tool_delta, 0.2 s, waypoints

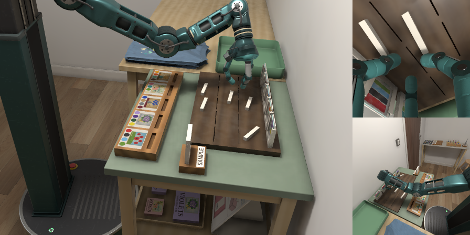R 244 570 1080, 3 100 0, -27 1 96, 32, tips 0 -26 152, 21 12 153, -21 12 152. Base. Camera 649, 2 56 83, 100 -3 0

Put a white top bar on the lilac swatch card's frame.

R525488509498505502502t500500500i501501500m499500500 B500500500
